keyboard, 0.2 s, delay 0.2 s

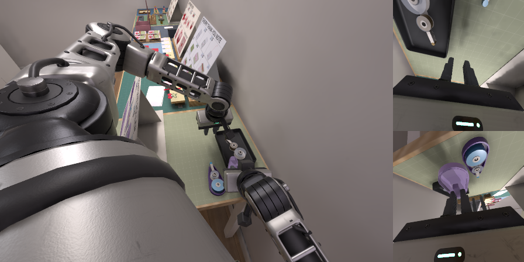R 122 452 265, -2 72 70, -100 1 -4, 11. L 53 461 435, -6 96 29, -98 1 -20, 24. Base. Head 53 47. Camera 542, 0 73 69, 100 0 0

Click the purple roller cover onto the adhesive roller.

R> a14 f14 w4 k3 q2 l1 x11 L> a1 r1 w12
